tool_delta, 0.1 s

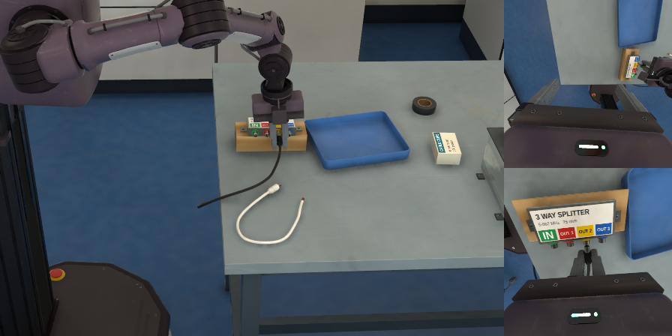R 95 1107 1543, 9 100 -1, 99 -9 7, 12. L 101 829 1819, 0 100 0, -2 0 -100, 110. Camera 1160, 2 61 79, 100 -3 0

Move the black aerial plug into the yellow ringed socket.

R502499501500500500488 L500500500
